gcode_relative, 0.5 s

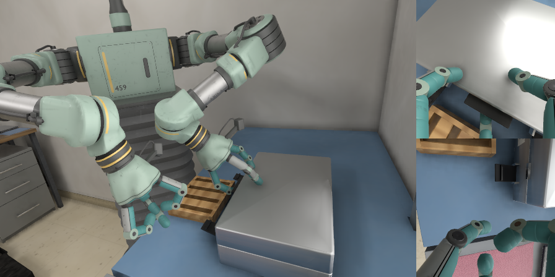R 546 9 896, 4 34 -94, 94 29 14, 10, tips 0 0 146, 17 10 108, -16 9 108. L 465 226 891, 16 65 -74, 93 16 33, 70, tips 0 43 147, 38 -21 146, -37 -21 147. Base. Camera 943 16 1204, -91 23 -35, 29 95 -11

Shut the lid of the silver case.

T1 G91 G1 X0.0 Y0.0 Z0.0 A0.0 B0.0 C0.0 S9.9
T2 G91 G1 X-5.8 Y-12.4 Z37.2 A-1.6 B-0.6 C0.2 S54.7
T2 M100 (thumb) 0.0 -8.8 0.1
T2 M100 (index) -4.1 2.3 0.1
T2 M100 (middle) 1.6 0.5 0.2
